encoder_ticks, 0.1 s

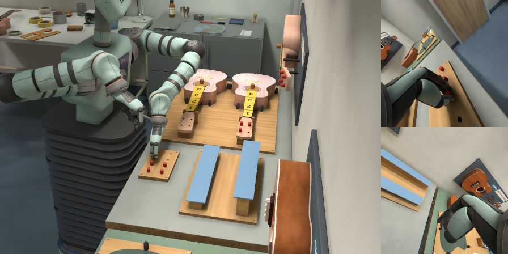R joints 108 124 -78 125 118 -88 67, 381 -434 287, 0 1 -100, 97 -25 0, 0, tips 17 37 67, 15 39 104, 5 37 62. L joints 104 14 -98 103 66 -45 70, 332 -179 18, 0 0 -100, -30 95 0, 8, tips 12 -27 105, 20 -48 106, 5 -49 105. Torso joints 235. Base. Camera 893 -1485 934, -27 83 -49, 95 32 2
3273,3464,1156,3474,3391,1051,2814,0,17,37,67,15,39,104,5,37,62,3229,2212,933,3217,2796,1540,2850,8,12,-27,105,20,-48,106,5,-49,105,235,0,0,2048

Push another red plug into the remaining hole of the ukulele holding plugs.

3273,3464,1156,3474,3391,1050,2814,0,17,37,67,15,40,105,5,37,62,3230,2211,933,3218,2797,1540,2850,7,13,-26,104,20,-47,106,5,-44,105,235,0,0,2048
